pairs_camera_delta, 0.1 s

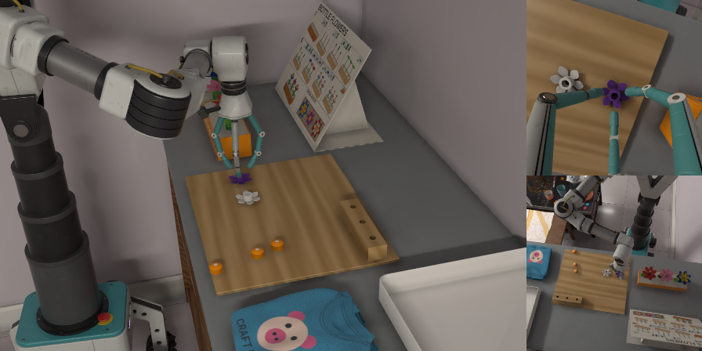R -57 -20 1714, 5 85 52, 3 -52 85, 41, tips 0 -27 200, 24 13 199, -23 14 200. Base. Camera 1709, -5 -86 -52

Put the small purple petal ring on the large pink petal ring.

position x=+0 y=+5 z=+2 rotation rx=+0.1 ry=+0.1 rz=-0.2 grip=-1 index index_x=+0 index_y=+0 index_z=+0 middle middle_x=+0 middle_y=+0 middle_z=-1 | base forward=+0 left=+0 turn_left=+0.0
